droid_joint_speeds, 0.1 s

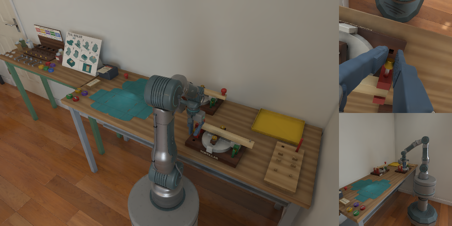R joints -15 -4 132 1 55 8, 341 84 100, -4 0 -100, -10 99 0, 16. Torso joints 62. Base. Camera -457 -446 987, 59 51 -62, 64 -77 -2

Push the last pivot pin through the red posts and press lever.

[0.02, 0.10, -0.13, 0.00, 0.03, -0.02, 1.00, 0.000, 0.000, 0.000, 0.00]
